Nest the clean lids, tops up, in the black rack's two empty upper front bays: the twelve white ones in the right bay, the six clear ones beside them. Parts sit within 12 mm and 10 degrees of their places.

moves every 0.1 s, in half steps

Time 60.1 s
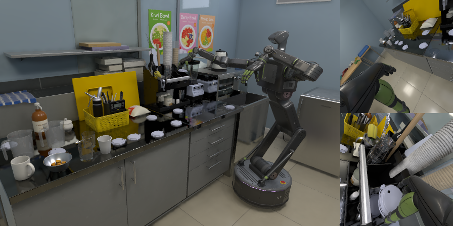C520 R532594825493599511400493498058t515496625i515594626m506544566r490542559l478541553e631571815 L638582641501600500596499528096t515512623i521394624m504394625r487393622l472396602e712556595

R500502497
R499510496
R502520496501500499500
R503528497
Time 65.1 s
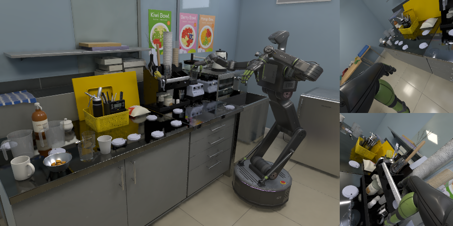C520 R559597796466594507406466493065t515492624i515602625m506543574r490540566l478539559e656584840 L638582641500600500596499528096t515512623i521394624m504394625r487393622l472396602e711556595

hold
hold
hold
B503501500
B513503501
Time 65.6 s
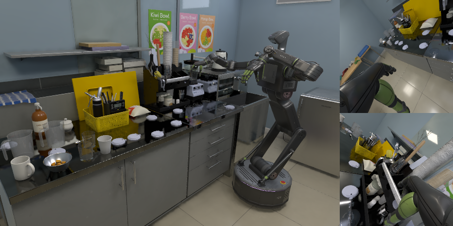C520 R559597796466594507406466493065t515492624i515602625m506543574r490540566l478539559e655584840 L638582641500600500596500528096t515512623i521394624m504394625r487393622l472396602e711556594

B526506501
B538509501
B544511502
B545511502
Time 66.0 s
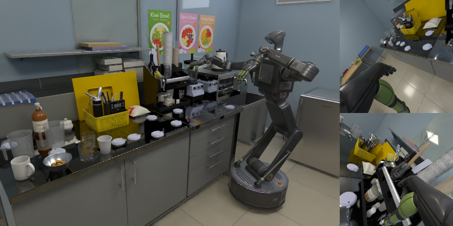C520 R545597788465594507406466492065t515492624i515602625m506543574r490540566l478539559e641584832 L625582633500600500596500529096t515512623i521394624m504394625r487393622l472396602e699557587

B540509502
B530507501
B517504501
hold
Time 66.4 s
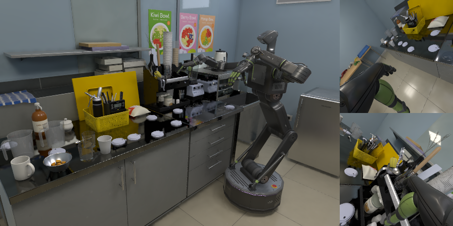C520 R532598780466594507406467492065t515492624i515602625m506543574r490540566l478539559e630584826 L612582625501600501596499529096t515512623i521394624m504394625r487393622l472396602e688556580

hold
hold
hold
hold
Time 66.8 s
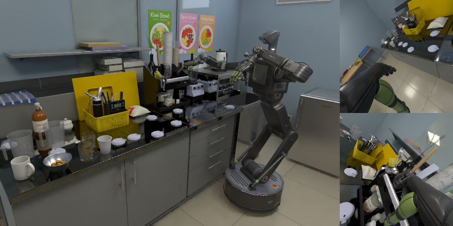C520 R534597781465594507406466492065t515492624i515602625m506543574r490540566l478539559e630584826 L615581627500600500596500529096t515512623i521394624m504394625r487393622l472396602e688556580

hold
hold
R507494502
hold
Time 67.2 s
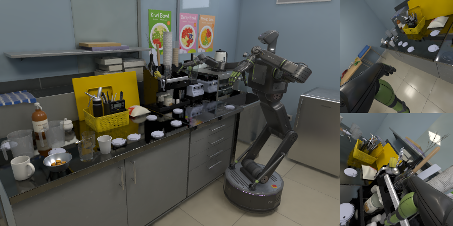C520 R532597780466594507406466492065t515492624i515602625m506543574r490540566l478539559e629584825 L613582626501600500596499529096t515512623i521394624m504394625r487393622l472396602e687556580

hold
R497500491500506497500t500495499i500504499
R491502484499512493500
R487506474497520489500
